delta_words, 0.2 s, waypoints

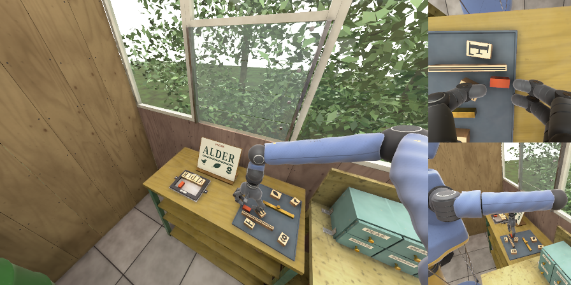R 186 758 448, 0 100 0, -81 0 58, 46, tips 0 -35 159, 15 33 160, -15 33 160. Camera 1659, 0 58 81, 100 0 0

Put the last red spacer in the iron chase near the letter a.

R left 1 down 15 tipaway 0 close 1t500500500i500500500m500500500
